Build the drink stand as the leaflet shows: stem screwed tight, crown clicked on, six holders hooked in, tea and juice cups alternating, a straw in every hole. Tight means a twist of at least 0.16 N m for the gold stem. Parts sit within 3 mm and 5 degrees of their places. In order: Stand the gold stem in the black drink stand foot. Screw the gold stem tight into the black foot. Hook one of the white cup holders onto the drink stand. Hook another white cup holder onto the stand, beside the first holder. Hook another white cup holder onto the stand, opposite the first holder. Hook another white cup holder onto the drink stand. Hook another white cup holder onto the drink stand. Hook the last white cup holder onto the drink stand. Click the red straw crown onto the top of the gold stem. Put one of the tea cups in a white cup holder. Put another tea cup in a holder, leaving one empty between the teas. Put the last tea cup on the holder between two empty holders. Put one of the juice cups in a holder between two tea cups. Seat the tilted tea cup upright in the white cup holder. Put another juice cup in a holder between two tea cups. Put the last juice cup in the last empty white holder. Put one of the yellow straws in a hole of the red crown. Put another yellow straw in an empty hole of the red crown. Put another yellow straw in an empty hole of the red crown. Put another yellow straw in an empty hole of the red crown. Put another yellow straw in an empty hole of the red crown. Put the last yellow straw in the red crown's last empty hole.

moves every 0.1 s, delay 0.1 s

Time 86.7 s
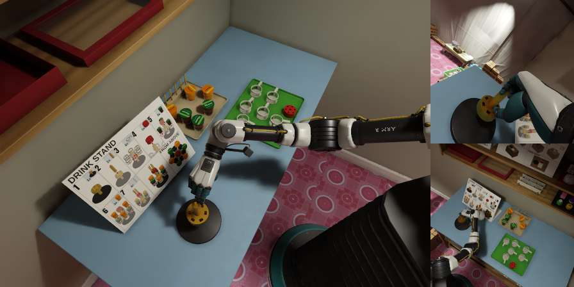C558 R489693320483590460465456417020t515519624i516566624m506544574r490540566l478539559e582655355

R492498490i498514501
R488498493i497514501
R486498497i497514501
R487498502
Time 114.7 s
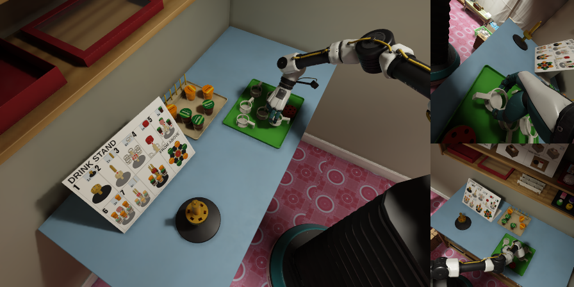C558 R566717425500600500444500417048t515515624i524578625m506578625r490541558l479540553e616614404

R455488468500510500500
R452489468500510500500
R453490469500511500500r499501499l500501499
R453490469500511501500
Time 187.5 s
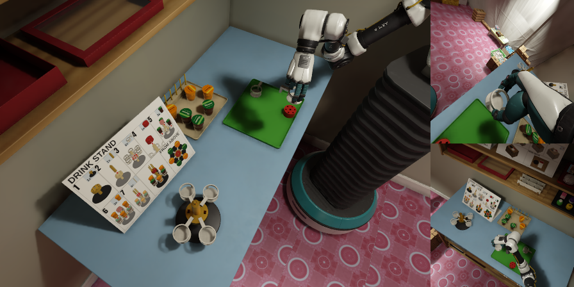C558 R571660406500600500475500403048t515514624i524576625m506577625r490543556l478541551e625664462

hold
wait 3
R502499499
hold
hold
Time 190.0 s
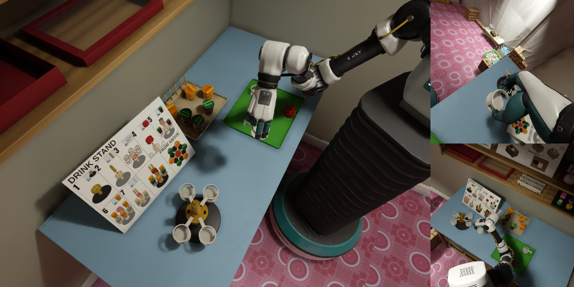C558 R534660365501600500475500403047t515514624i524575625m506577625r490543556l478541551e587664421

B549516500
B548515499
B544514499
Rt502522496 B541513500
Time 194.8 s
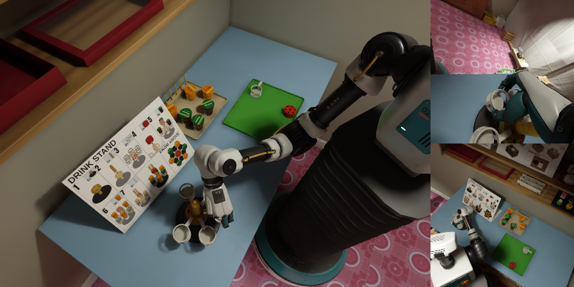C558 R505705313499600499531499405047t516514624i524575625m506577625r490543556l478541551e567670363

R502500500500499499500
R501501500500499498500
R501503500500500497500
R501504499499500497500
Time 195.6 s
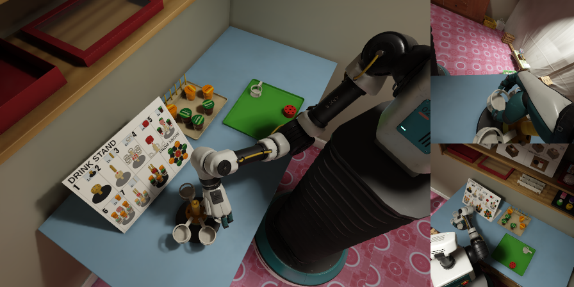C558 R505708313505600498532497405048t515513624i524575625m506577625r490543556l478541551e565669364

Rt500523496m501490498
hold
hold
hold
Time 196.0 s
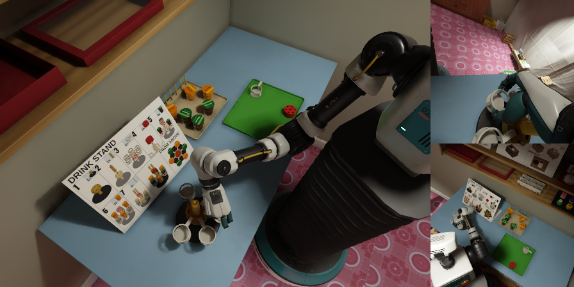C558 R505708313505600498532497405047t515513624i524575625m507577625r490543556l478541551e565669364

hold
R501499499500500498500t500512499i499495499m500495499
Rt501500500i500500501m500499500
Rt500498500i500502500m500502500
R501498499t500496500i500504500m500504500
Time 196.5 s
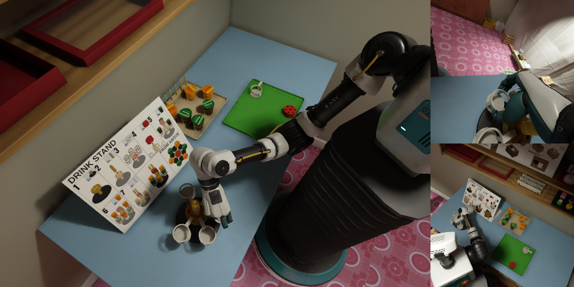C558 R505708313507600498531496405050t516512624i524576626m507578625r490543556l478541551e564669363

R502497500t499491500i500512500m500511500r500499502l500499501
R502494500t499488500i500515500m500513500r500497503l501497503
R502487502t500493500i500510500m500509500r500498506l501498505
R501481506501499501500t500498500r500499504l500499503
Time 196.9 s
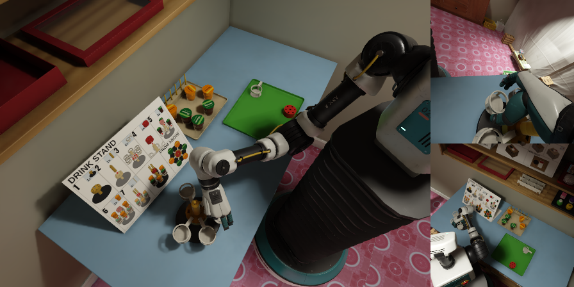C558 R505707313507600498532496405074t515501624i524590626m507590625r490540559l479539553e564669364

R502484520t500501500l500500502
R504492535501498500500t500501500r500500502l500500502
R505500550501497499500
R505503554501496499500r500500502l501500502
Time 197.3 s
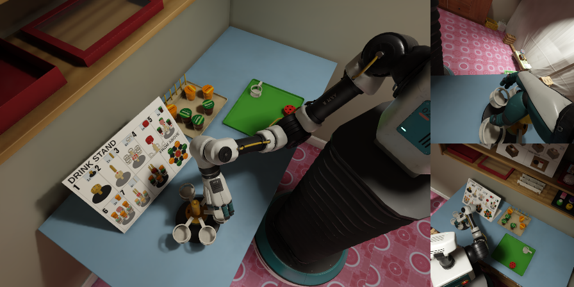C558 R505702323506600500533498406075t515501624i524591626m507592625r490540563l478539557e563669370

R505504556502497499500r500500502
R505504555502497499500r500500502l500500502
R506505555501497499500r500500502
R506505554500497499500
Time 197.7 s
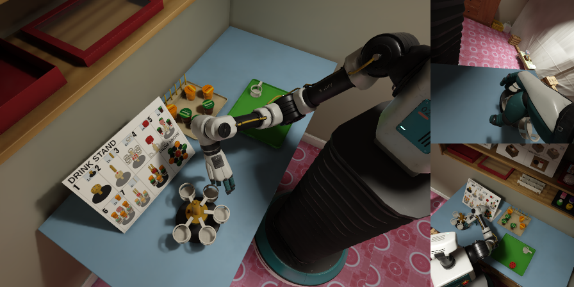C558 R507704345507600502538499407075t515501624i524591626m507592625r490540565l479539559e564668392

R506505555501497499500
R505505555501498498500
R505505555501498498500
R505505555501499498500
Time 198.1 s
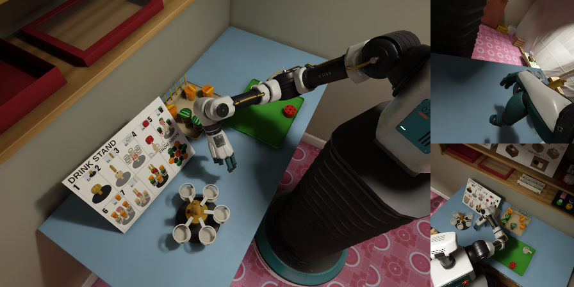C558 R509707367509600503541499409075t515501624i524591626m507592625r490540566l478539560e565660414

R506505555501499497500
R506506555502499497500
R506506555502499496500
R506506554502500496500
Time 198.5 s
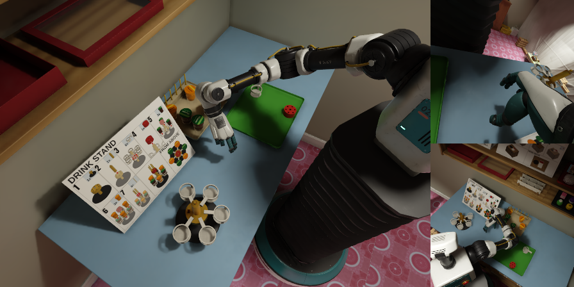C558 R511710390512599505542499409075t515501624i524591626m507592625r490540566l478539560e566648429

R506506554502501496500
R506506554502500496500
R508505554502500497500
R510505553502501497500
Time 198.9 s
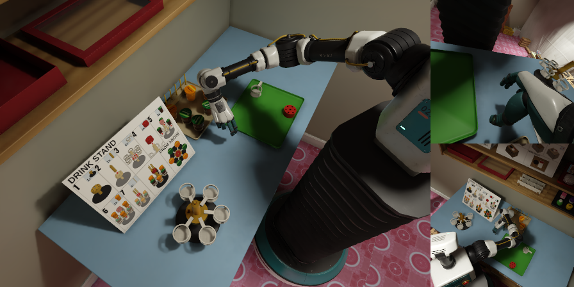C558 R513713412518598507542499409075t515501624i524591626m507592625r490540566l478539560e566640436

R514504553
R518503552500501499500
R523502552500502501500
R526502549500502503500
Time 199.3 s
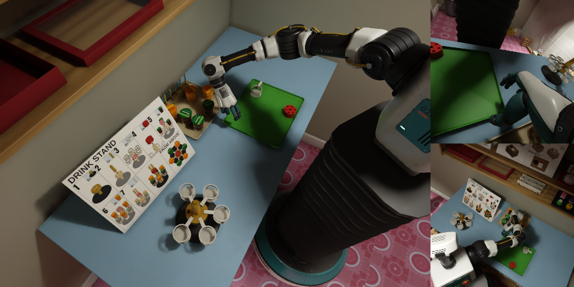C558 R519715433519598507540498408075t515501624i524591626m507592625r490540566l478539560e566634440

R531500548499503504500
R533499545498503505500
R537498544498504506500
R538498542498503506500
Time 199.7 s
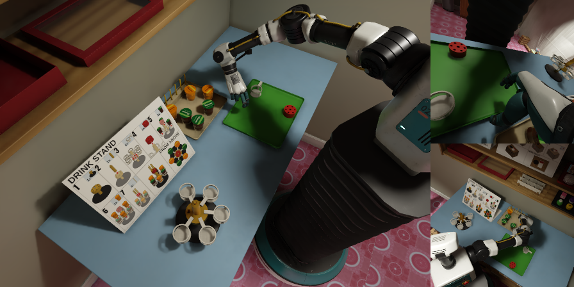C558 R530716453514599504536499407075t515501624i524591626m507592625r490540566l478539560e569622447

R537497539498503506500
R535497534498503506500
R530496529498503505500
R524496522499502504500
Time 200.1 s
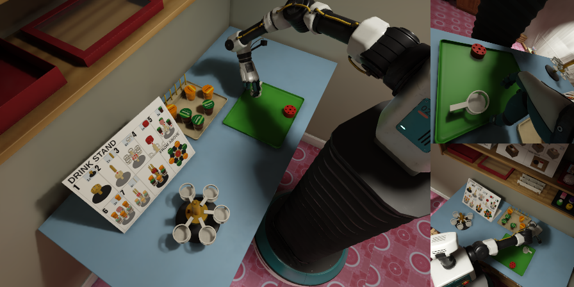C558 R544717469505600501532500405075t515501624i524591626m507592625r490540566l478539560e570614450

R517497513499502503500
R511497507
R506497501
R503497498500500500500
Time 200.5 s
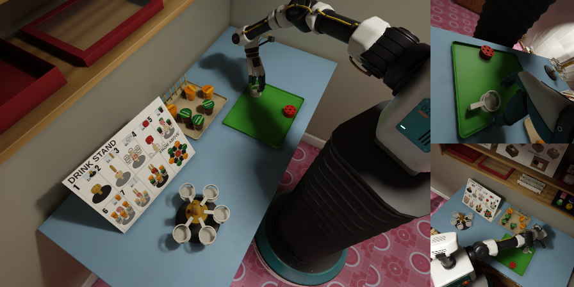C558 R550717475501600500530499405075t515501624i524591626m507592625r490540566l478539560e573615451

hold
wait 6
R500495496
R500495495
hold
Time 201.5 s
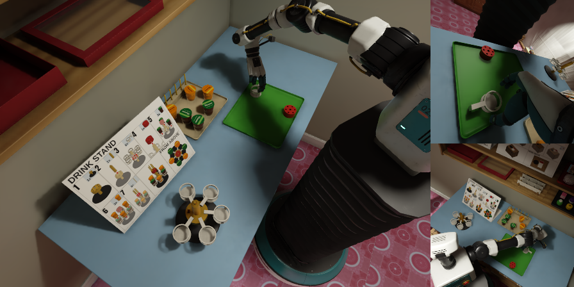C558 R550717475501600499530499405075t515501624i524591626m507592625r490540566l478539560e573615451

R502496497
hold
hold
R503504497t500506500i500496500m500495500
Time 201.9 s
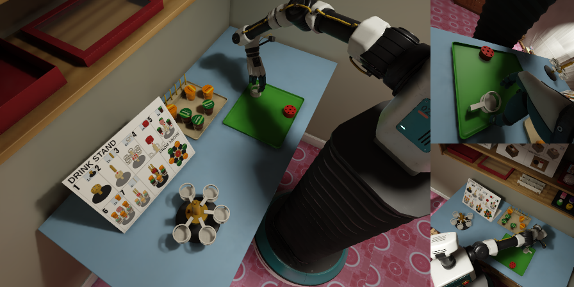C558 R550716475501600500530499405075t515501624i524591626m507592625r490540566l478539560e573614451

R504511497500501501500
R505516496t500506500i500496500m500495500
R503514497501501501500t500505500i500496500m500495500
R501511497t500505500i500496500m500495500
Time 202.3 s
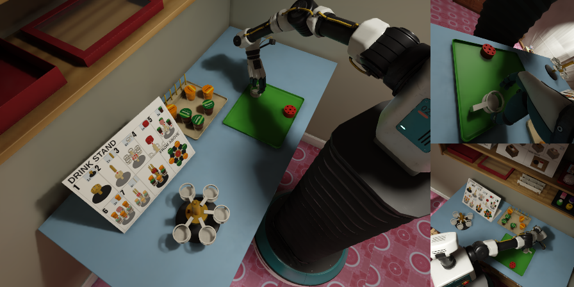C558 R551721474501600499529499404065t515507624i524587626m507587625r490540566l478539560e576619451

R500507497t500505500i500496500m500495500
R501503497t500504500i500495500m500495500
Rt500504500i500495500m500495500
Rt500499500i500495500m499500500
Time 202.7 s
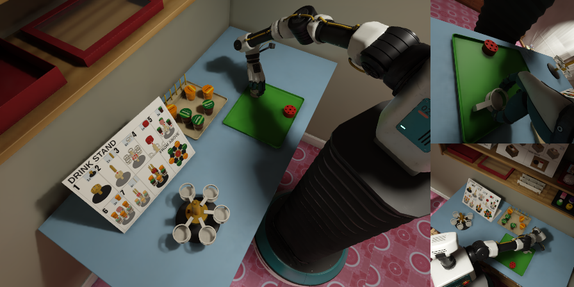C558 R551725474500600500529500404054t515512624i524582626m507581625r490540566l478539560e577625449

Ri500499500m500501500
Rt500508499i499497499m500496499r500500499l501500499
Rt501518498i499494499m500491498r500500497l501500498
Rt501524497i499490499m500489498l501500497
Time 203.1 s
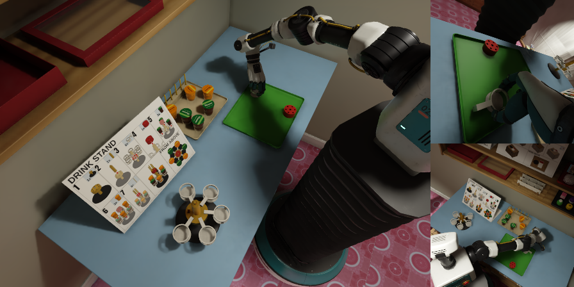C558 R551725474500600500529500404052t515512624i524579625m506580625r490540565l479539559e577625449

Rt501522497r500500497
Rt501522496i499488498m500488497r500500497l501500497
R500490497m500487497
R500479497r500500497l500500498
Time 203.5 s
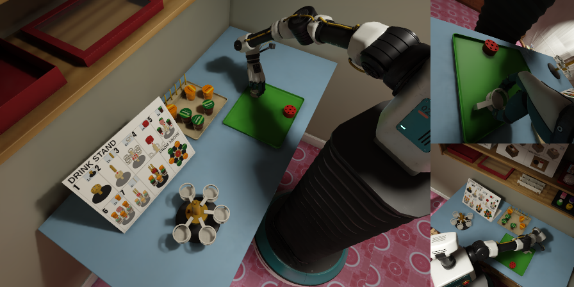C558 R551725474500600500529500404049t515515624i524578625m506579625r491540561l480539555e577625449

R495472491501498500500i499489499l500500498
R486472480501496499500i499490499m499489498r499500497l500501498
R476480466500494498500
R469491457500493497500
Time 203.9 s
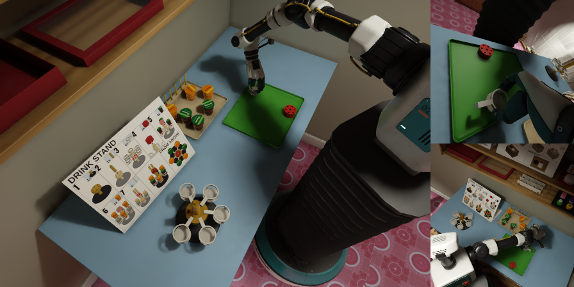C558 R547716470501600501532501405047t515515624i524577625m506579625r490540558l479540553e571612451

R467499453500492497500m500488497r500501499l500501499
R466502454501492498500
R466502454501492498500
R465501454501493498500r500501499l500501499
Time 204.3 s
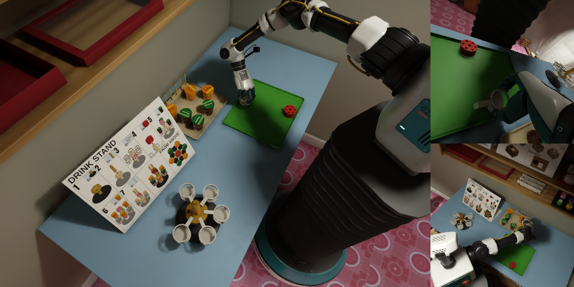C558 R534717453505600502542500409047t515515624i524577625m506579625r490541557l479541552e567610449

R464499452501495499500
R465497451502498499500
R467494450502501500500r500502499
R469492450501505500500
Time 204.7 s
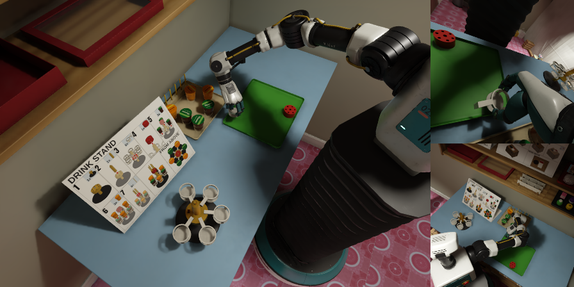C558 R520717434507600504547500412047t515515624i524577625m506579625r490542556l478541551e569626445

R470489450500509501500
R472486449499513501500
R475483449500516502500
R477480450500518502500
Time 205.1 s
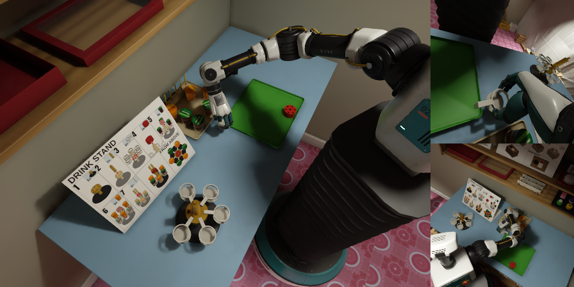C558 R508713414507600503535500406047t515515624i524577625m506579625r490543556l478542551e566635439

R478479451499519502500
R479479451499520503500
R479480450499521503500
R479480450499521503500
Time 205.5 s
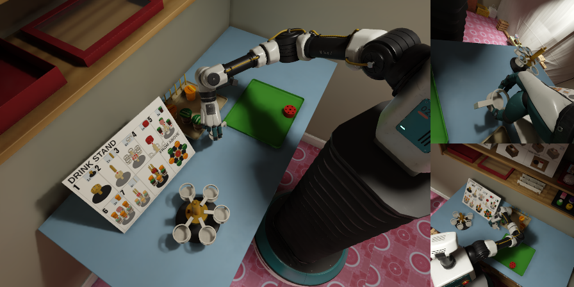C558 R498705395505600501510501400047t515515624i524577625m506579625r490543556l478542551e565636438

R478480449499520502500
R478482449500520502500
R477485447500520502500
R477487446500519502500
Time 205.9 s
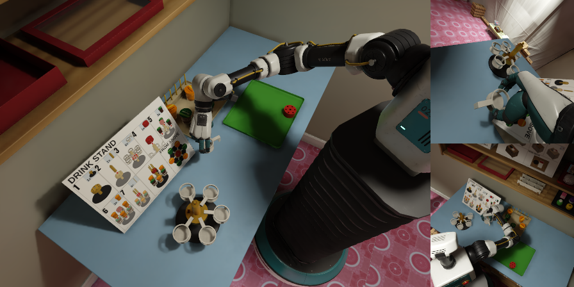C558 R489698375503600500482500402047t515515624i524577625m506579625r490543556l478542551e564644431

R477490446501518502500
R477493446501517501500
R477496446501517501500
R477499447501515501500
